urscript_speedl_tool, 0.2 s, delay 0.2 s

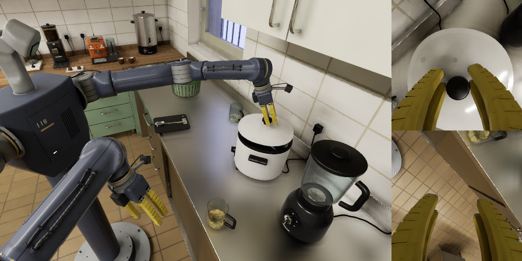R -131 571 344, 33 94 -6, 84 -33 -43, 63. L 331 526 769, 39 92 -8, -20 0 -98, 39. Camera 802, 0 61 79, 100 0 0

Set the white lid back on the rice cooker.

speedl(in_tool([0.000, 0.000, 0.000, 0.00, 0.00, 0.00]), a=5) # right
rq_move(111) # right
speedl(in_tool([-0.002, 0.001, 0.015, 0.00, 0.00, 0.00]), a=5) # left
rq_move(186) # left
